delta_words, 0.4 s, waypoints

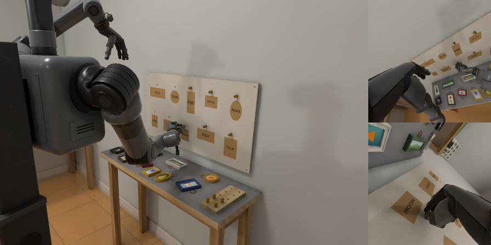R -5 392 1328, 64 -5 77, -77 0 64, 0, tips 17 40 122, 24 53 124, 6 58 124, -14 43 56. L -313 12 1176, 0 100 0, -48 0 -88, 96, tips 17 13 122, 29 -106 123, 6 -107 125, -18 -107 121. Base. Camera 596, 1 26 96, 100 -2 0

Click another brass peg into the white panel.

R right 4 up 1 away 3 tipaway 0t508537478i498481491m500478486r500500500 L near 1 B500500500
